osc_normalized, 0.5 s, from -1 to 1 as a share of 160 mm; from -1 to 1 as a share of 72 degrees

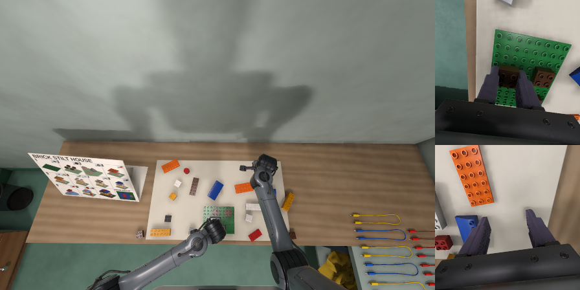R 408 -203 871, 0 0 -100, 99 17 0, 61. L 158 11 851, 0 0 -100, 100 -3 0, 31. Base. Head 0 68. Camera 217 0 1765, 37 0 -93, 0 -100 0

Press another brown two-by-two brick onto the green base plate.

[0.000, 0.000, 0.000, 0.000, 0.000, 0.000, -0.30, 0.006, 0.006, -0.056, 0.000, 0.000, 0.000, 1.00, 0.000, 0.000, 0.000, 0.000, 0.000]
